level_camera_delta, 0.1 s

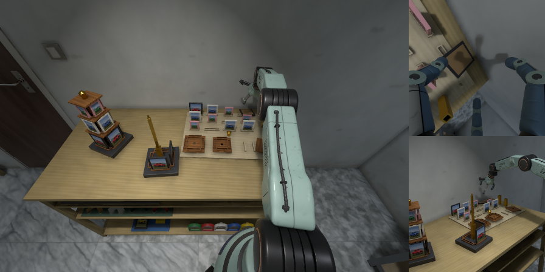R 297 604 884, 9 84 53, 84 -36 42, 111, tips 0 -64 147, 55 31 147, -55 32 147. Base. Head -34 47. Camera 764, 0 74 68, 100 0 0

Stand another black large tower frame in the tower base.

R496504506504529521502t500499500i501501500m499501500
